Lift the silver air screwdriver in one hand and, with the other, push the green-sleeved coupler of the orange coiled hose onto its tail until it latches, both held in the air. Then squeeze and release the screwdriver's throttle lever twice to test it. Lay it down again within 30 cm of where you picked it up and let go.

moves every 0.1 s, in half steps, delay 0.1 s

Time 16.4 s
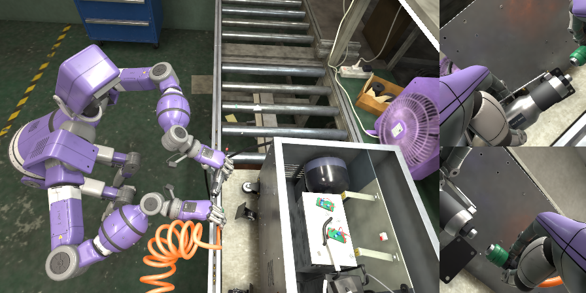C557 R510705309570568478569428499011t515532624i520558625m504559626r487557622e400708278 L512706351534594496409534522034t515478624i521429625m504429625r487428622e456668434

R489494510503498492500e487492495 L501498506499482498500
R495498503e495496498 L499496503
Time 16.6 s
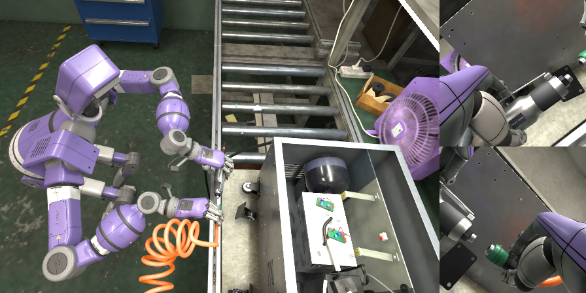C557 R509703311573565480566425499012t515532624i520558625m504559626r487557622e398707277 L512706352534594498407534512034t515478624i521429625m504429625r487428622e457671431

hold
hold
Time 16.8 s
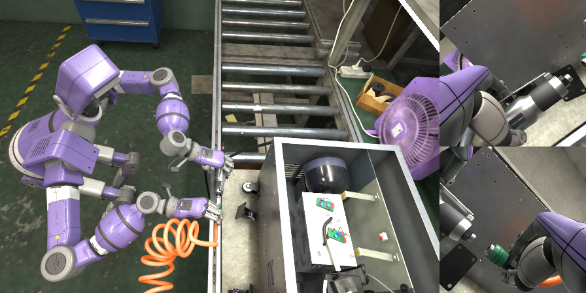C557 R509704311573565480566425499011t515532624i520558625m504559626r487557622e397707277 L512706352535594499407534511034t515478624i521429625m504429625r487428622e457671431

hold
R500498509 L498492501
R501498517 L500490500503500501500
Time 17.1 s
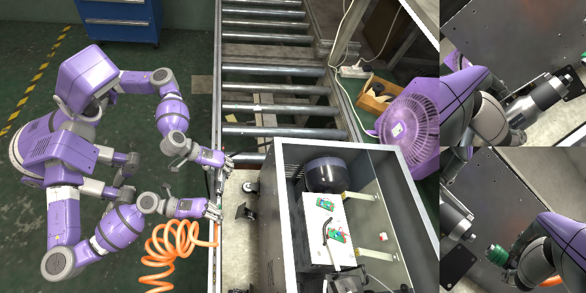C557 R509704311573565480566425499011t515532624i520558625m504559626r487557622e397707277 L512706352535594499407535511034t515478624i521429625m504429625r487428622e457671431

R502498523
R499500522
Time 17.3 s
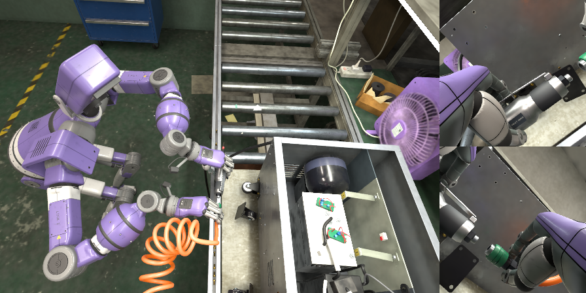C557 R509704312573565480566425499011t515532624i520558625m504559626r487557622e398708278 L513706352534594500407534512034t515478624i521429625m504429625r487428622e456671430

R500498513
hold
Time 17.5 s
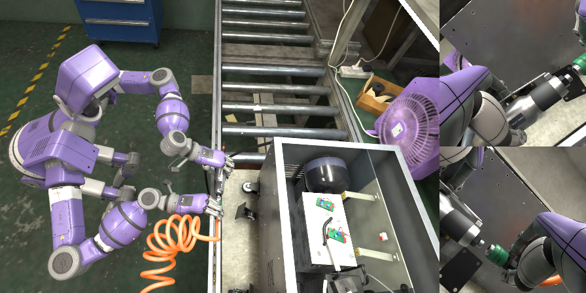C557 R509704315573565480566425499011t515532624i520558625m504559626r487557622e400710278 L513706352534594500407534512034t515478624i521429625m504429625r487428622e456671430

hold
R498500501
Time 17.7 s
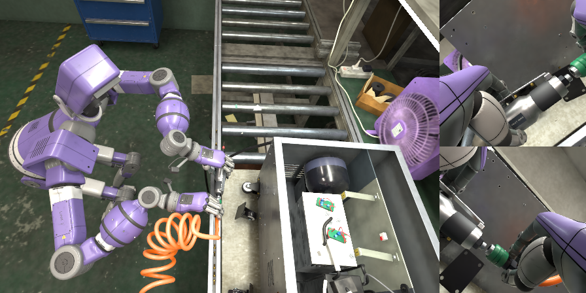C557 R509704315573565480566425499011t515532624i520558625m504559626r487557622e401711279 L513706352534594500407534512034t515478624i521429625m504429625r487428622e456671430

hold
hold
R498500501
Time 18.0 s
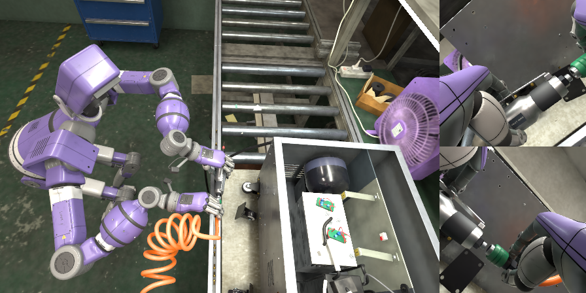C557 R509704315573565480566425499011t515532624i520558625m504559626r487557622e401711279 L513706352534594500407534512034t515478624i521429625m504429625r487428622e456671430

R501502502
R500502504
R500500504
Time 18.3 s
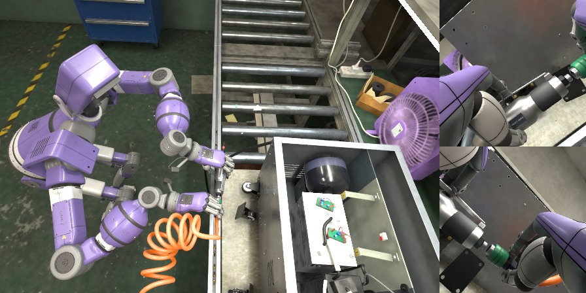C557 R509704316573565480566425499011t515532624i520558625m504559626r487557622e401711279 L513706352534594500407534512034t515478624i521429625m504429625r487428622e456671430

R499498507
R500498509
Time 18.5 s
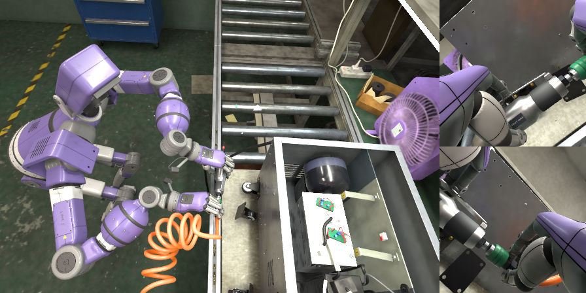C557 R509704316573565480566425499011t515532624i520558625m504559626r487557622e401712279 L513706352534594500407534512034t515478624i521429625m504429625r487428622e456671430

R500498509
R500498509
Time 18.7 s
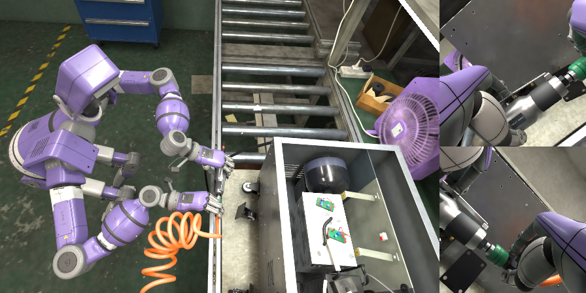C557 R509704317573565479566425499011t515532624i520558625m504559626r487557622e402712280 L513706353534594500407534512034t515478624i521429625m504429625r487428622e456671430

R497498504
R496498497 L496494497
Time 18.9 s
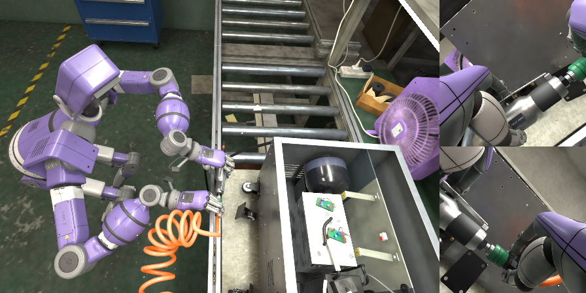C557 R509704317573565479566425499011t515532624i520558625m504559626r487557622e402713280 L513706353534594500407534511034t515478624i521429625m504429625r487428622e456671430

R498498490
R498496486
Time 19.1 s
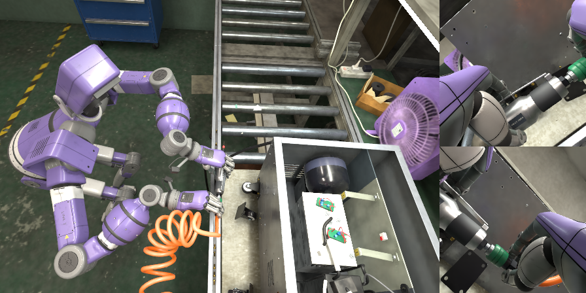C557 R509704317573565479566425499011t515532624i520558625m504559626r487557622e402712280 L513706353534594500407534512034t515478624i521429625m504429625r487428622e456671430

R497498488 Lt500463486r501507498
hold
